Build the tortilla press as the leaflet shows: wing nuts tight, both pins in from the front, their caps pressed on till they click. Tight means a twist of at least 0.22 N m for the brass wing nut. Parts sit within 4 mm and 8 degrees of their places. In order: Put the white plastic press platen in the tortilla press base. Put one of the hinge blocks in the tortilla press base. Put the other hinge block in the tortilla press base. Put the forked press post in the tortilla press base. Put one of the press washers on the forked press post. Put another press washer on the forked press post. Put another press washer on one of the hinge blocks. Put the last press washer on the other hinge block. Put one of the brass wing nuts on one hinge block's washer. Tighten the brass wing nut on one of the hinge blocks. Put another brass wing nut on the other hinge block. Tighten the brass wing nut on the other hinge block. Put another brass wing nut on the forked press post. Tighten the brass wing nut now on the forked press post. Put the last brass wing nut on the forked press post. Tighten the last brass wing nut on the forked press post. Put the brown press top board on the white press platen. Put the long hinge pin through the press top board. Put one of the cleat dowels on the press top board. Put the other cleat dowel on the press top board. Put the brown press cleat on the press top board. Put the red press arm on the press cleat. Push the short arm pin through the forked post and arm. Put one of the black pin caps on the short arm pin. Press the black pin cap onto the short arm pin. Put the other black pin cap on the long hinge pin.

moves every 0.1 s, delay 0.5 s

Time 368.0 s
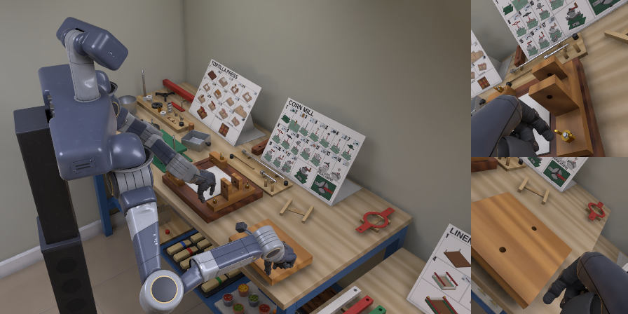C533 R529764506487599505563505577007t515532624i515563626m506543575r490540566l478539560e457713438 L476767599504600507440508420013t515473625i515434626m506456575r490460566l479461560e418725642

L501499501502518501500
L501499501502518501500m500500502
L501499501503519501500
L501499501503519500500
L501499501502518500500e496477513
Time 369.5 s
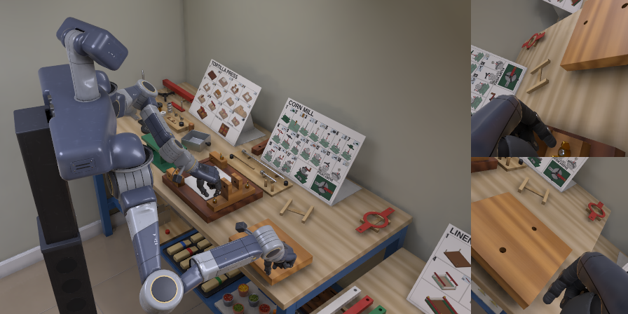C533 R529764506487599505563505577007t515532624i515563626m506543575r490540566l478539560e457713438 L480767602511598517401509514006t515469624i516438625m506456574r491460566l479461559e412692664

L500499501501511499500
L499500500501506499500
L499500500
hold
hold
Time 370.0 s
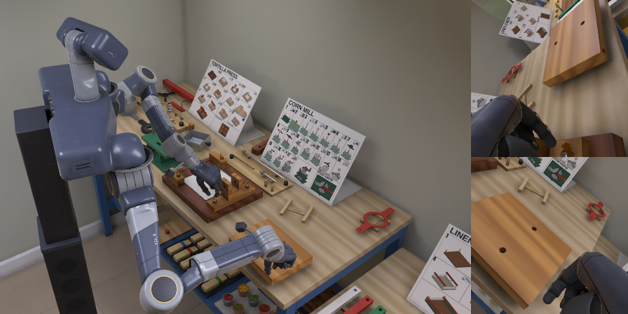C533 R529764506487599505563505577007t515532624i515563626m506543575r490540566l478539560e457713438 L481767602518597517412509547006t515469624i516438625m506456574r491460566l479461559e413680666

L500506501500500500500
L502513502500502500500
L502513502500504501500
L501509502501507501500
L500505501503514502500
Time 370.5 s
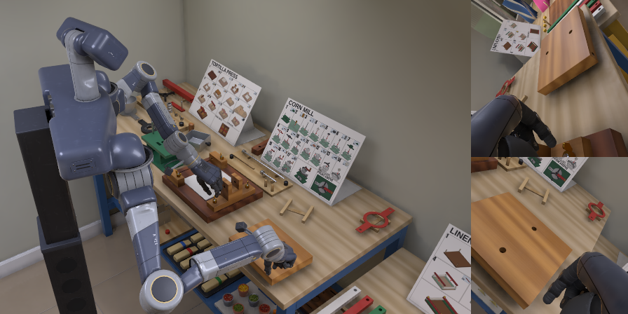C533 R529764506487599505563505577007t515532624i515563626m506543575r490540566l478539560e457713438 L481767603521597516416509554006t515469624i516438625m506456574r491460566l479461559e412679666

L499501500505520503500
L499499500505522504500
L499499500504523504500i499500500
L498500499504523504500t500498500i500503500r500500499
L498500500505523504500t499493498i501507498m500500497r500500497l500499498
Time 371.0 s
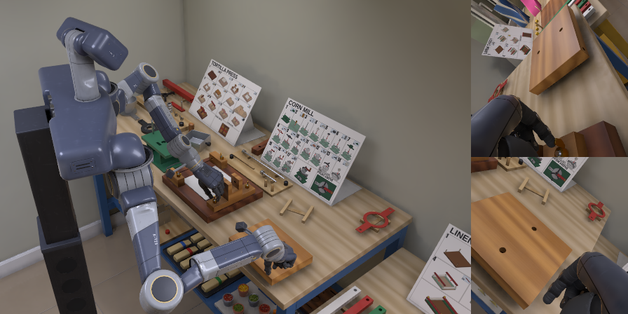C533 R529764506487599505563505577007t515532624i515563626m506543575r490540566l478539560e457713438 L482772603521597516424506564007t515469624i516438625m506456574r491460566l479461559e416677664

L498500499505523504500t500488497i502512496l500500497
L498500499505524504500t499489497m500500497r500500497e520487482
L498500500505524504500t499492498i502509497m500500497r500500497l501500497
L497500501505523504500i501507498m500500497e512497489
L497500501505523504500t497495498m500500497r499500497l501499498
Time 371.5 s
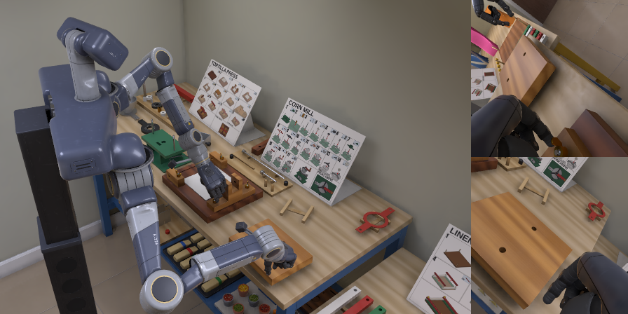C533 R529764506487599505563505577007t515532624i515563626m506543575r490540566l478539560e457713438 L483772604521597516457494590007t517468624i515437625m506456574r491460565l479461559e432659655

L497500501505523504500t497495499i501506499m500500497r499500497l500500498e512501489
L497500500505524504500t496497499m500500497l500500498e510505492
L497500500505524504500i501506499m500500497r500499498l500499498e508509495
L496500501505524504500t495498500i501504499l500499499e507512497
L496501501505524504500t494499500i501503499m499500500r500498500l500499500e507513497
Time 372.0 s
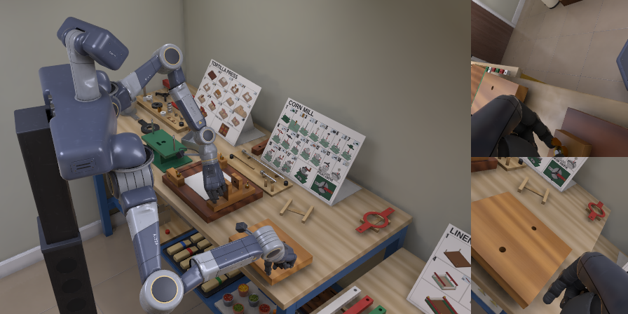C533 R529764506486599505563505577007t515532624i515563626m506543575r490540566l478539560e457713438 L483772603521597516501484599002t519465623i515439625m507456569r491460561l480461555e441654647

L496501501505524504500t493500500m500500502r500499502l500500502e508514496
L496501502505524504500t492501500i500502500m500501503r500500503l500500503e507516497
L495501502505524504500m500501503l500501503e507516496
L495501502505523504500t491502500m500500503r500501502e507518496
L495501503504518503500i500502499m500500503r500500502l501501502e505514497
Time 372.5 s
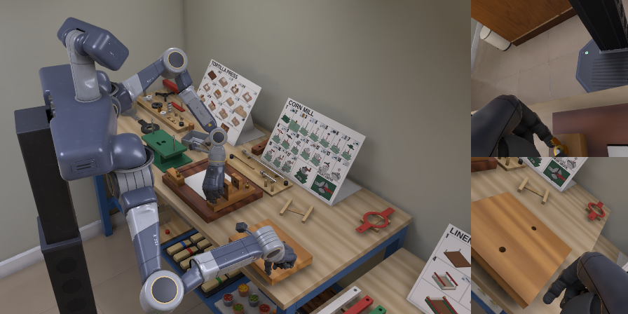C533 R529764506487599505563505577007t515532624i515563626m506543575r490540566l478539560e457713438 L483772603521597516543476587004t523465624i515438625m507456566r490459558l479460553e445658644

L497501502503512502500r500500502e504510497
L496501503502510502500m500500502r500500502
L498499501499498499500l500500501e500499500
hold
hold
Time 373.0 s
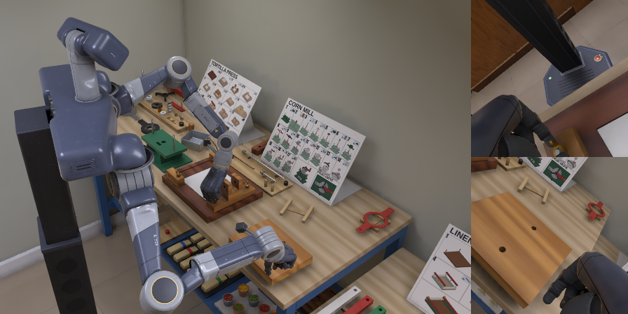C533 R529764506487599505563505577007t515532624i515563626m506543575r490540566l478539560e457713438 L483772603521597515574474562003t525465624i515437626m507456570r490459562l478461556e448665642

Lm500500501
hold
L498500501500500500500t490501500i501505499
L497501503498493499500t490500500m500500499r500500499l500500499e490509512
L496501504496486498500i501506499m500500498r500500498
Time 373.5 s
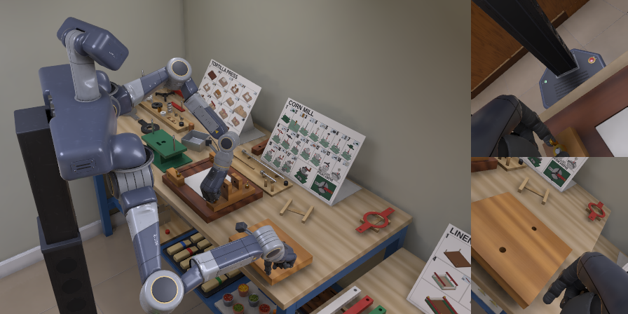C533 R529764506487599505563505577007t515532624i515563626m506543575r490540566l478539560e457713438 L483772603521596516575474561004t525465623i515436626m507456572r490459564l479461558e448665642

L496500503496483497500t491499500m500500497l500499498
L497498502496483497500
L496493501496485497500t494500500i501505499
L495487499497487498500i501504499
L494481498t497501500m499500501l501500501
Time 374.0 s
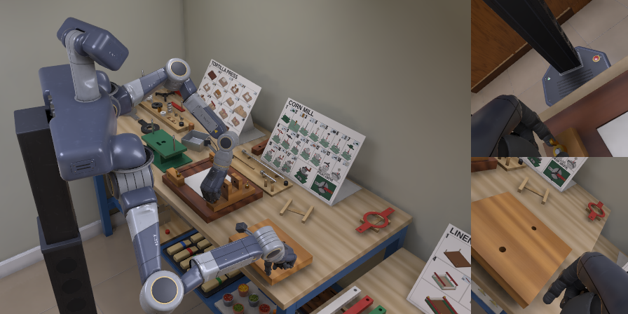C533 R529764506486599505563505577007t515532624i515563626m506543575r490540566l478539560e457713438 L483772603520597516567475570004t523466624i515436626m507456572r490459563l478461557e445668646

L493479497499498499500i501504499r500500501
L496486497t499503501i499499500m500500502r500500502l500500502
Li499498500m500500502
Lm500500502r500500502l500500502
Lm500500502r500500502
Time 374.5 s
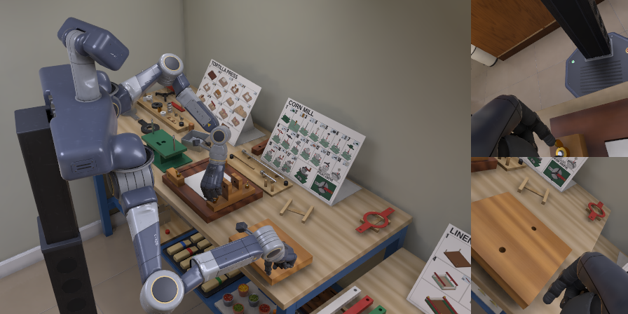C533 R529764506486599505563505577007t515532624i515563626m506543575r490540566l478539560e457713438 L481767603520597516547476585003t516466624i516439625m507456570r490459562l478460556e439663651

Lm500500502
Lm500500502l500501501
Le495511506
Le488526513
Le487534513
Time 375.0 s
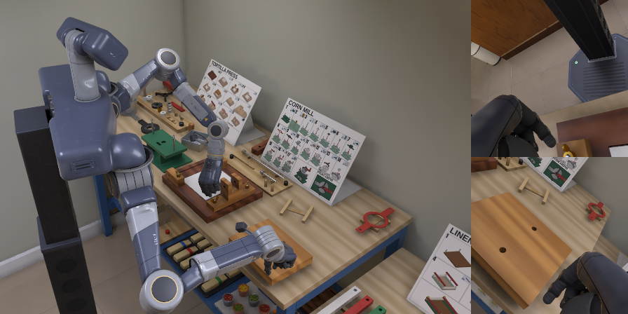C533 R529764506486599505563505577007t515532624i515563626m506543575r490540566l478539560e457713438 L481764602521597516547476585006t515469625i515438625m506457572r490459565l479460559e437661652

Re501500501 Le486537511
Le485538509
Le486541505
Le487542501
Le486543498
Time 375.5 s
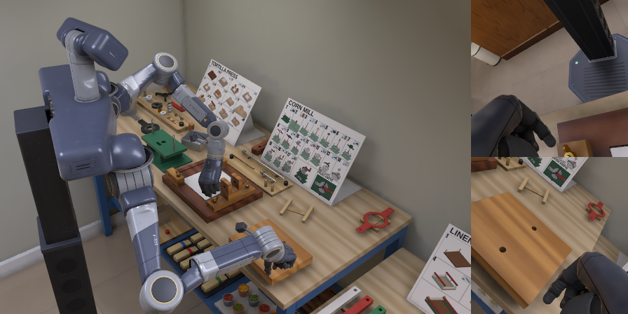C533 R529764506487599505563505577007t515532624i515563626m506543575r490540566l478539560e457713438 L480764602521597515547476585007t515469625i515438625m506457574r490459566l478461560e433670656

Le488542494
L499500500e489542490
L500499500e491542486
Le492541482
Le493539479
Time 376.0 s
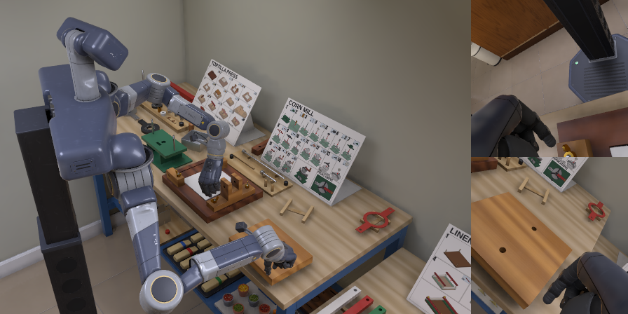C533 R529763506487599505563505577007t515532624i515563626m506543575r490540566l478539560e457713438 L480764602521597515547477585007t515469625i515438625m506457574r490459566l478461560e425692658

Le494536476
L498499501500497500500e495527480
L497498503500492501500e495514490
L497496504499488501500
L497495505498484502500
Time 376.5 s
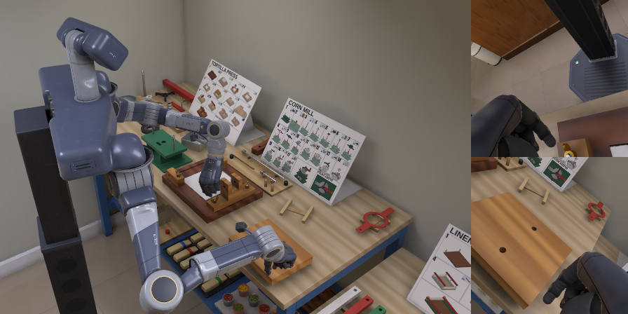C533 R529764506487599505563505577007t515532624i515563626m506543575r490540566l478539560e457713438 L481764602521597515547477585007t515469625i515438625m506457574r490459566l478461560e419714650

L497495506498482502500
L497495507498481501500
L496495507498482501500
L496495507498482501500
L496495507498481501500
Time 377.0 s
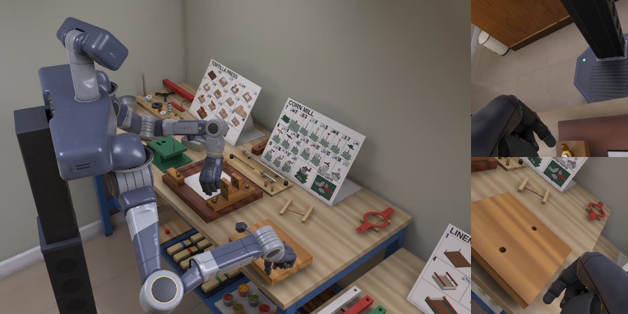C533 R529764506487599505563505577007t515532624i515563626m506543575r490540566l478539560e457713438 L480762604516597517532479592007t515469625i515438625m506457574r490459566l478461560e415723645

L496496507498481501500
L496497507498482501500
L496497508497482501500
L495497508497482500500
L495497508498482500500
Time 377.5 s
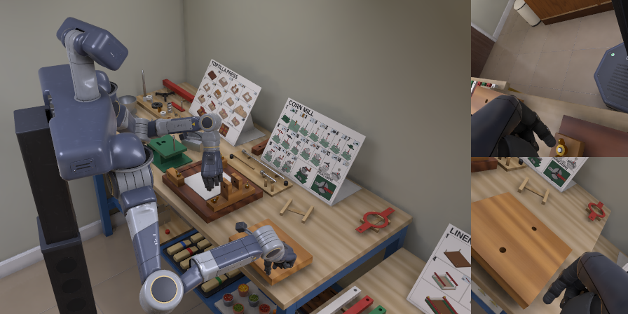C533 R529764506487599505563505577007t515532624i515563626m506543575r490540566l478539560e457713438 L478760608507598517498483599007t515469625i515438625m506457574r490459566l478461560e407726645

L495497508498482500500
L496498508497482500500
L496498508497481500500
L495498508498481500500
L495499508498482499500
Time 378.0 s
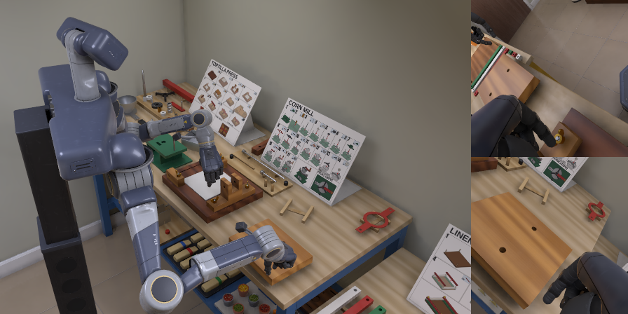C533 R529764506487599505563505577007t515532624i515563626m506543575r490540566l478539560e457713438 L476759612501599514464487593007t515469625i515438625m506457574r490459566l478461560e399731642

L495499508498482499500e488513481
L495499508498482499500e491514476
L495499508498482499500
L495499508498482499500
L495499508498482498500
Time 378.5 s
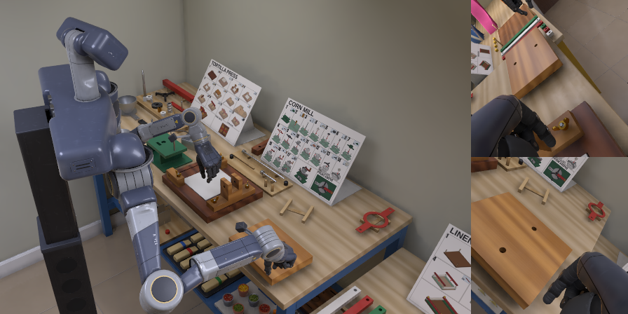C533 R529764506487599505563505577007t515532624i515563626m506543575r490540566l478539560e457713438 L474758616497600508434492575007t515469625i515438625m506457574r490459566l478461560e391736636

L495500508498482498500
L495500508498482499500
L495499507499484499500
L496499506499487499500
L497500504499492499500
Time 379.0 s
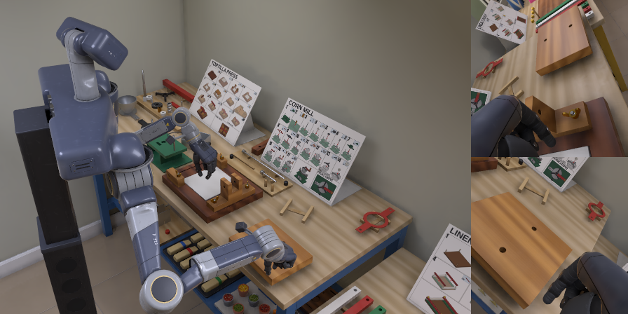C533 R529764506487599505563505577007t515532624i515563626m506543575r490540566l478539560e457713438 L472757620498600503412497548007t515469625i515438625m506457574r490459566l478461560e386742623

L498500502500496499500
hold
hold
hold
B500500505
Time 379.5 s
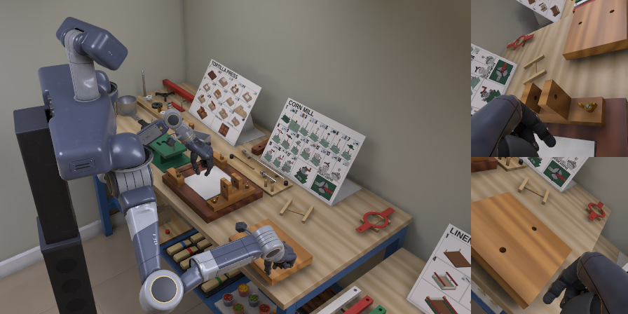C533 R529764506487599505563505577007t515532624i515563626m506543575r490540566l478539560e457713438 L470757623499600499403500524007t515469625i515438625m506457574r490459566l478461560e384746613

B500500518
B500500536
B500501551
B500501558
L498500501 B501501558
B501501551
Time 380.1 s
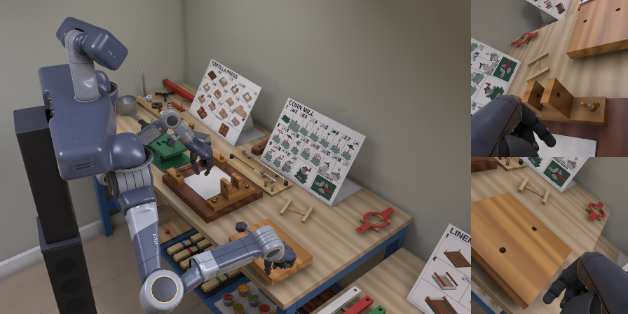C533 R529764508487599505562505578007t515532624i515563626m506543575r490540566l478539560e460713440 L469757624500600500402500521007t515469625i515438625m506457574r490459566l478461560e382746611

B500500538
B500500519
hold
hold
hold
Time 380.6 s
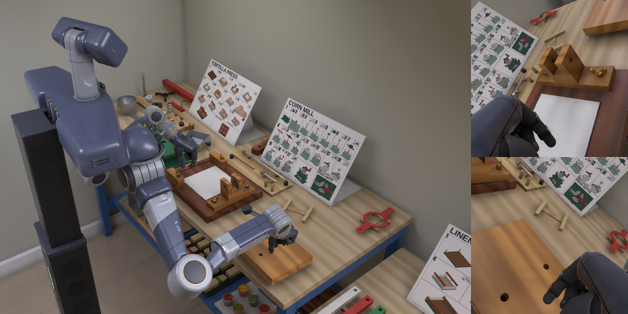C533 R533763535486599502546505589006t515532624i515563626m506543575r490540566l478539560e478713456 L451757638500600500400500502007t515469625i515438625m506457574r490459566l478461560e368746607

hold
hold
Le495498506
Le488495513
Le483492518
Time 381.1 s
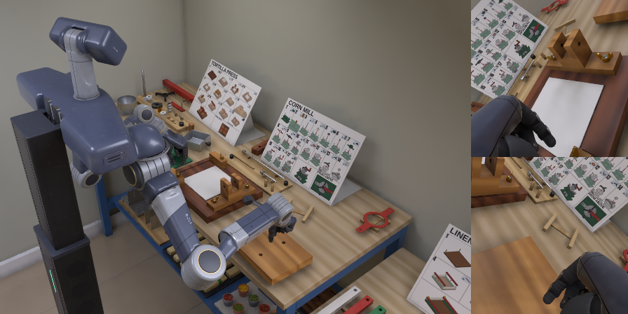C533 R533764542486599501541505591006t515532624i515563626m506543575r490540566l478539560e481713458 L446757641500600500400500497007t515469625i515438625m506457574r490459566l478461560e365746606

Le481489521
Le480487523
Le485489519
hold
hold
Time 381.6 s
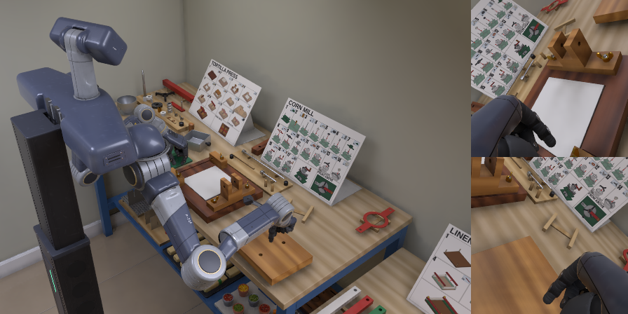C533 R533764542486599501541505591006t515532624i515563626m506543575r490540566l478539560e481713458 L446757641500600500400500497007t515469625i515438625m506457574r490459566l478461560e361744611

hold
hold
hold
L498506500
L498513500
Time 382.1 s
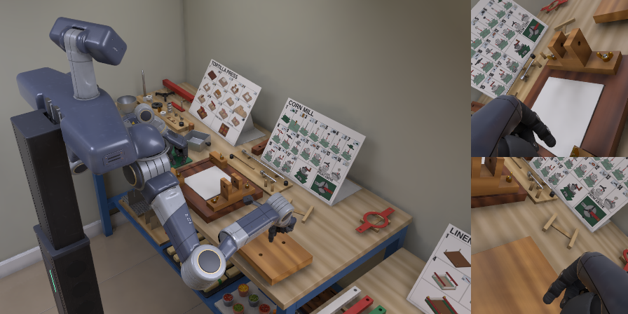C533 R533764542486599501541505591006t515532624i515563626m506543575r490540566l478539560e481713458 L446757641500600500400500497007t515469625i515438625m506457574r490459566l478461560e355740618

L499515499
L499512499
L499507500
hold
hold
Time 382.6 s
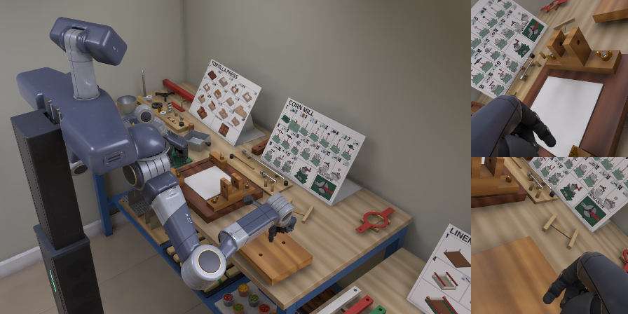C533 R533764542486599501541505591006t515532624i515563626m506543575r490540566l478539560e481713458 L445760641500600500400500497007t515469625i515438625m506457574r490459566l478461560e355741616

hold
L498504499501502500500
L497509499501504500500
L498511499500505500500
L498509500500507500500
L499505500500514500500
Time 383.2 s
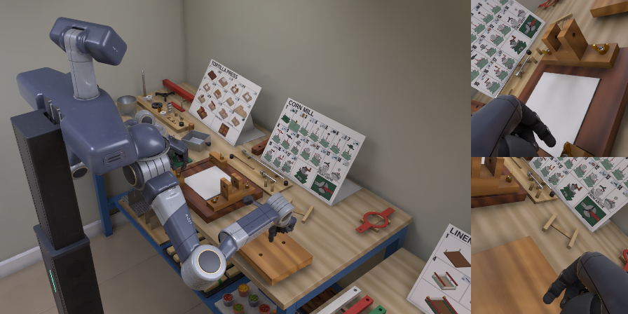C533 R533764542486599501541505591006t515532624i515563626m506543575r490540566l478539560e481713458 L446764641500600500400500497007t515469625i515438625m506457574r490459566l478461560e355742613

L499502500500520500500
L499500500500523500500
L498499500500524500500
L499499500500524499500
L499499500499523499500
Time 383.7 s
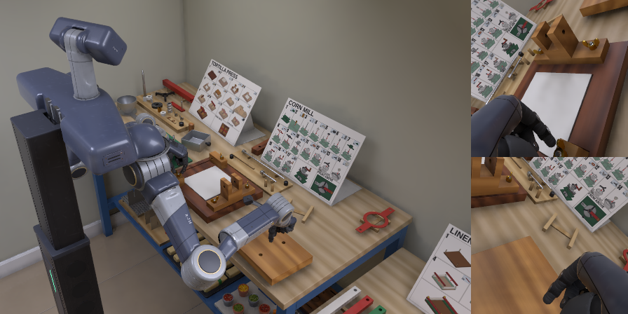C533 R533764542486599501541505591006t515532624i515563626m506543575r490540566l478539560e481713458 L445768641500600501400500508007t515469625i515438625m506457574r490459566l478461560e353741616

L499500499499523500500i500502500
L499500498500524500500t495499499
L498500497500525500500t492499499i501504500
L497500497500525501500t489499499i501505499
L497500496500525501500t487500499i501506499
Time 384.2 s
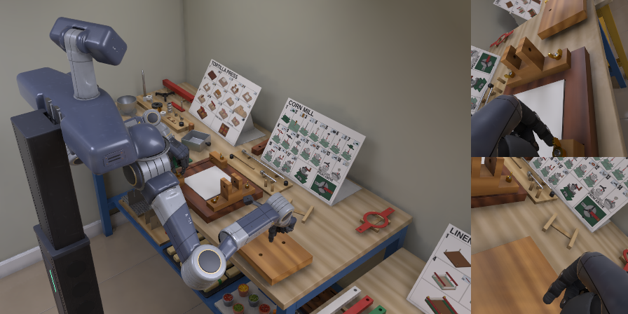C533 R533764542486599501541505591006t515532624i515563626m506543575r490540566l478539560e481713458 L445768641500600501413500549008t518469625i515436626m506457574r490459566l478461560e355734631

L498499499500495500500t485500499i501507498
Li501507498
Lt482499499i501507498
Lt481498498
Lt480498498
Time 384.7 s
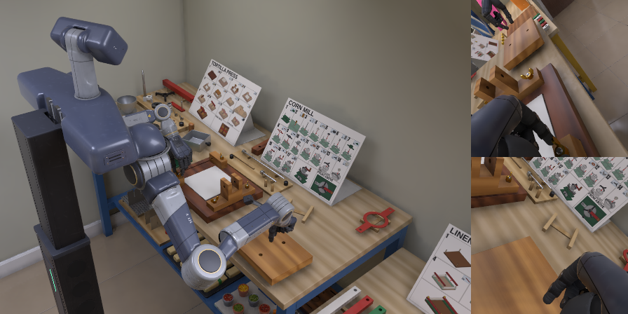C533 R533764543486599501541505591006t515532624i515563626m506543575r490540566l478539560e480713458 L446768642500600501441500581008t526469624i515434626m506457574r490459566l478461560e362726643

L499499499500500500500t487499499
L499500498500493500500t492495499i502510498m500500498r500500499l501500499
L498500497499486500500t494490497i502513496m500500497r500500497l501500497
L498500498499484500500t495488497i502513496m500500497
L498498498500484500500t496490497i502511496m500500497r500500497
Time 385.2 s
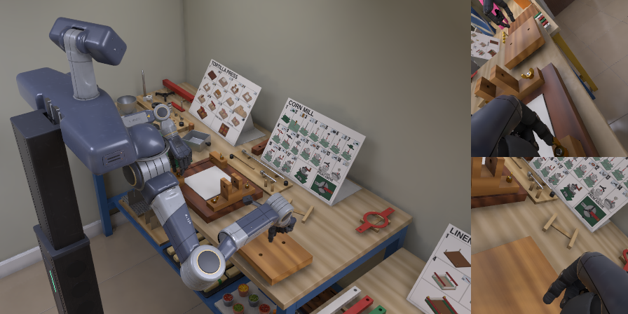C533 R532764542486599501541505591006t515532624i515563626m506543575r490540566l478539560e481713458 L446768641500600500434500575009t522470624i515435626m506457574r490459566l478461560e359728640

L498492499500485500500t496493498i501509497m500500497r500500497l501500497
L499485499500487500500i501508498m500500497
L499479499500493500500t497498499m500500497r500500497
L499480499i500501500m500500497r499500497l500500498
L499488500t499508502i499491502m500500503r500500503l499499504
